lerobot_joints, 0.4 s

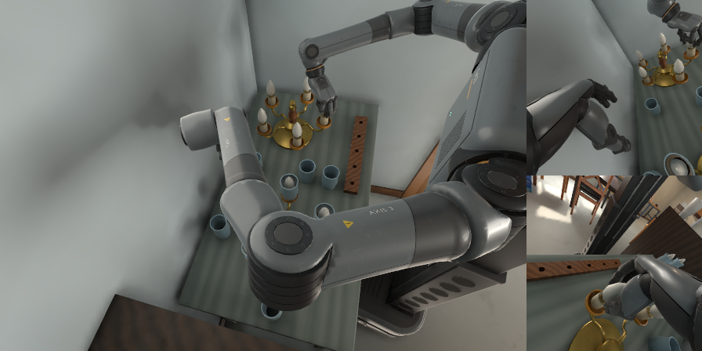R joints 40 57 -53 88 102 -92 -112, 469 -270 175, 0 -1 -100, -80 60 -1, 28, tips 16 24 123, 26 69 124, 6 68 124, -13 40 63. L joints 88 68 -94 102 102 -35 -5, 631 136 363, 0 -1 -100, -62 78 0, 76, tips 16 0 124, 28 -93 125, 6 -93 125, -13 -40 67. Torso joints 849. Base. Camera 252 499 1018, 30 -42 -86, -89 -46 -8
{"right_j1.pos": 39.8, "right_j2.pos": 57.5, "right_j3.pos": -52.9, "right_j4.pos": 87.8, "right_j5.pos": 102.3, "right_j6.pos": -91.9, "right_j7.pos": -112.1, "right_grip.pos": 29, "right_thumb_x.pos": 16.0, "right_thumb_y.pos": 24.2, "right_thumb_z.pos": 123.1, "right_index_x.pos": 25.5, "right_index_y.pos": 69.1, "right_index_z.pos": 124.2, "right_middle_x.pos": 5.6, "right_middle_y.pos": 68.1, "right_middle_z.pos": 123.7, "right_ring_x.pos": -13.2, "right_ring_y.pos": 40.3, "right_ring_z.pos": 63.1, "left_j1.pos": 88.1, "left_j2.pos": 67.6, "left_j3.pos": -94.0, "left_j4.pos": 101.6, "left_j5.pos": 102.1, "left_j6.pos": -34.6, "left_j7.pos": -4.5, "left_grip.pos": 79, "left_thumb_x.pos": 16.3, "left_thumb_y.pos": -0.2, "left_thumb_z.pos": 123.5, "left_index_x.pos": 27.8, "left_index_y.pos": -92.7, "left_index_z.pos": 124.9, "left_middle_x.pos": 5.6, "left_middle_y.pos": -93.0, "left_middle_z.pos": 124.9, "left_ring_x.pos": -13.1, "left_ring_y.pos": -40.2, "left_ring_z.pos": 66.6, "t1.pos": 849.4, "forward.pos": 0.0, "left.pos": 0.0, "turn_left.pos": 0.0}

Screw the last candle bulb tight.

{"right_j1.pos": 26.3, "right_j2.pos": 69.7, "right_j3.pos": -45.3, "right_j4.pos": 101.1, "right_j5.pos": 105.8, "right_j6.pos": -62.1, "right_j7.pos": -77.0, "right_grip.pos": 13, "right_thumb_x.pos": 18.4, "right_thumb_y.pos": 36.6, "right_thumb_z.pos": 120.9, "right_index_x.pos": 24.6, "right_index_y.pos": 63.2, "right_index_z.pos": 123.5, "right_middle_x.pos": 5.6, "right_middle_y.pos": 65.8, "right_middle_z.pos": 123.2, "right_ring_x.pos": -13.2, "right_ring_y.pos": 40.4, "right_ring_z.pos": 59.0, "left_j1.pos": 88.1, "left_j2.pos": 67.8, "left_j3.pos": -94.0, "left_j4.pos": 101.8, "left_j5.pos": 101.9, "left_j6.pos": -34.5, "left_j7.pos": -4.4, "left_grip.pos": 79, "left_thumb_x.pos": 16.5, "left_thumb_y.pos": -0.3, "left_thumb_z.pos": 123.5, "left_index_x.pos": 27.8, "left_index_y.pos": -92.4, "left_index_z.pos": 124.8, "left_middle_x.pos": 5.6, "left_middle_y.pos": -92.5, "left_middle_z.pos": 124.9, "left_ring_x.pos": -13.3, "left_ring_y.pos": -39.9, "left_ring_z.pos": 66.2, "t1.pos": 850.1, "forward.pos": 0.0, "left.pos": 0.0, "turn_left.pos": 0.0}
